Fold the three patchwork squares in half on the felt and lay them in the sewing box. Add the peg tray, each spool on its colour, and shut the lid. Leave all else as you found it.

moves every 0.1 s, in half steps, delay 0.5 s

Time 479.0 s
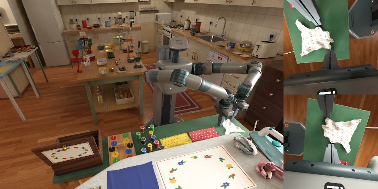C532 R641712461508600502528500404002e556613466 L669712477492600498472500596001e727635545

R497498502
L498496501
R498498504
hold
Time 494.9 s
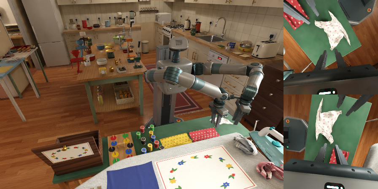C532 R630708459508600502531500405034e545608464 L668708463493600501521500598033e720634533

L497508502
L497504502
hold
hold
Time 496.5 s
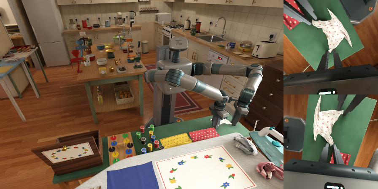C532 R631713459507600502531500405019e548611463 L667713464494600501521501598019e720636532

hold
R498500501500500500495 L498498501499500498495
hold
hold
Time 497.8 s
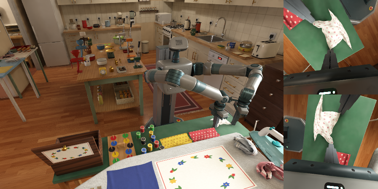C532 R631713458507600503531500405000e548611463 L667713464494600500521501598002e720636532

R498498501 L498496501
hold
hold
L498498501
hold
hold
R498498501
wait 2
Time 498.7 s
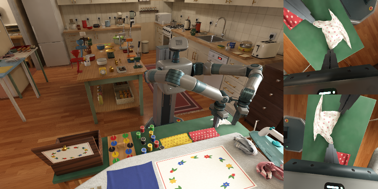C532 R631713458507600503531500405000e548611463 L667713463494600500521501598002e720636532

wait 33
R498496501498500501510
R498494501498500501516
R498492501
R497490502499500503509
R498488501498500504500
R499486503498500504506
R502488503499500506500
R502490503499500506500
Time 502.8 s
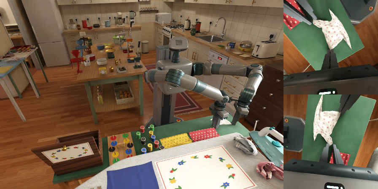C532 R631713458506600502531500405016e548611463 L667713463494600500521501598002e720636532

R507496503497500507500
R507502503497500507500
R505510504
R501512502
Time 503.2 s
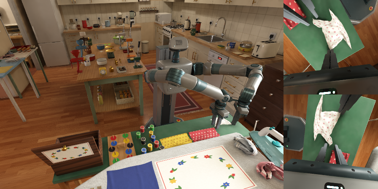C532 R631711458505600501531500405031e549610464 L667713463494600500521501598002e720636532

R498512501
R498510501
hold
hold
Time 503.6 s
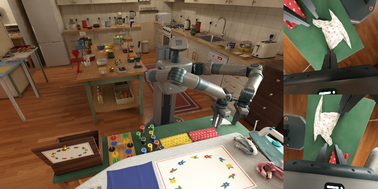C532 R632711459501600500531500405031e552609466 L667713463494600500521501598002e720636532

hold
hold
hold
R498500501498500501494
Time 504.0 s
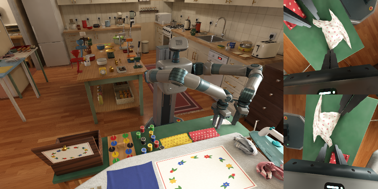C532 R632713459500600500531500405031e554611466 L667713463494600500521501598002e720636532

hold
hold
R498502501500500500500
R498502501500500500494
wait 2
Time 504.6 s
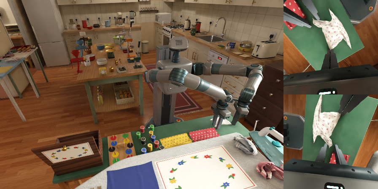C532 R632713459500600500531500405025e554611466 L667713463494600500521501598002e720636532

R498500501500500500494
hold
hold
hold
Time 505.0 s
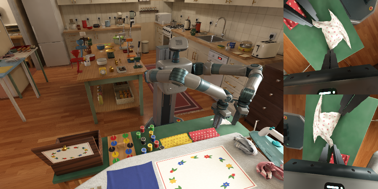C532 R632713459499600500531500405019e555611466 L667713463494600500521501598002e720636532

hold
hold
hold
hold
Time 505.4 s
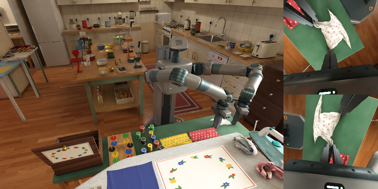C532 R632713459499600500531500405013e555611466 L667713463494600500521501598002e720636532

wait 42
R498500501499500498494
hold
hold
hold
hold
R498500501500500500495
hold
hold
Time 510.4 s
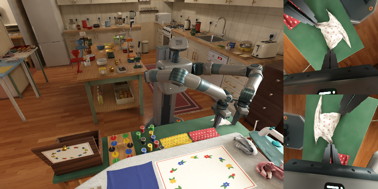C532 R632713459500600500531500405005e554611466 L667713463494600500521501598002e720636532

hold
hold
hold
hold
R498498501
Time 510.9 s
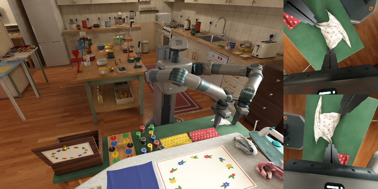C532 R633713459500600500531500405002e554611466 L667713463494600500521501598002e720636532

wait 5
L499498503500498500500
L500498504500496500500
L502498506502492499500
R498498504 L504498510501488497500
R498498504500502500500 L505498511501484497500
L507498515501482497500e506494510
R498498504 L508498516501480497500e504490510
R497498507500502500500 L511498517501476497500e506490513
L512498519501474497500e509498514
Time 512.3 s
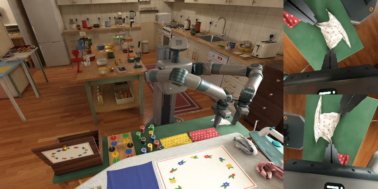C532 R633713459500600500531500405002e554611466 L668713464494600501518500598002e720636533

R497496507500502500500 L510498520501474497500e509500514
R497496507 L510498520500474496500
R497498507499502498500 L509498518500476496500
L511496517501476497500
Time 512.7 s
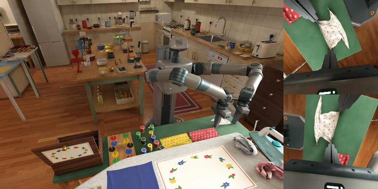C532 R633713459500600500530500405002e555610466 L669713466496600500508500600002e721635534

R496498505 L511498517501478497500
R496498505500502500500 L509498514501480497500
L506498513501484497500
L504498510501488497500
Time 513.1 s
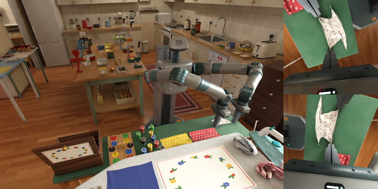C532 R632713460500600500529500404002e555610466 L671713469497600500493500600001e722634537

L503498508499490498500
L500498504500494500500
hold
hold
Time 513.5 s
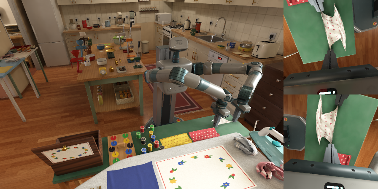C532 R632713461500600499528499404002e554609466 L673713471499600500481500598000e724634539

hold
L501482502499492503513
L505464504499484506530
L509444506498474508500
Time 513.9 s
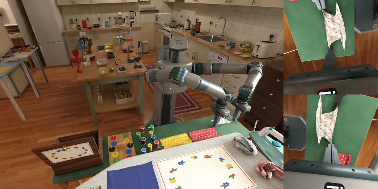C532 R632713461500600499528499404002e554609466 L673713472499600500476500597000e724634540

L513438509499468513512
L515442509498466515500
L519452512498464515508
L521462515501462516500
L522466517502460518507
